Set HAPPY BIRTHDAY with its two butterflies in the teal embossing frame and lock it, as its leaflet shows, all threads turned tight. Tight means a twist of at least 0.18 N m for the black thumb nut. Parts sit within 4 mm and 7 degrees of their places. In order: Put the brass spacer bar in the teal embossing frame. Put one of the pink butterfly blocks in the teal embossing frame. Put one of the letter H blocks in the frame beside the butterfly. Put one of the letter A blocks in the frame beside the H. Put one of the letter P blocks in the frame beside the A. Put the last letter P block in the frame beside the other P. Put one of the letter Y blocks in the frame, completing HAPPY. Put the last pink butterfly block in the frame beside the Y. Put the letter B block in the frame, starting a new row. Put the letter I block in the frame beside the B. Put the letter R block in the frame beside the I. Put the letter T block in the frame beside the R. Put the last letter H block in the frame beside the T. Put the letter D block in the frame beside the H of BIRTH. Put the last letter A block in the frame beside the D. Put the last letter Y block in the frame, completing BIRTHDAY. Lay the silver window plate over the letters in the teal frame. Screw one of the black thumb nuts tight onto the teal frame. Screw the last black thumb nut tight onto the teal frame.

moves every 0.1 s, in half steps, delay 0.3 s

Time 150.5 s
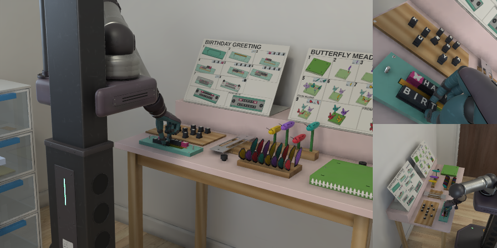C516 R480638687501600502561498579001t515536625i516559625m507545563r490543556l478541551e426520700

R499502498t500503499i500497499
Rt500499500i500501500
R498500497t500497500i500503500
R498494497t500496500i500504500
R498484497e489484496
R500472497t500497500i499500500m500500502r500499502l500500502e491472492
R502464499i499500500m500499505r500498504
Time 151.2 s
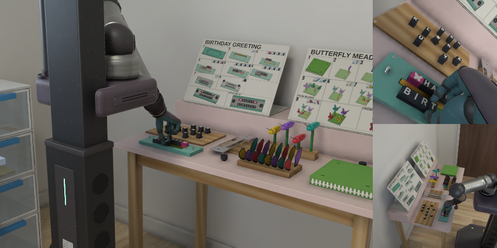C516 R480638688501600502561498579004t515534625i516561625m507545563r490543556l478541551e426519700

R513462510m500499504r501497505l501498505
R526466525m500499507r500499506l501499503
R547476550500502500500m500500504
R567486570500504500500m499501504r500501503l500500502e545462494
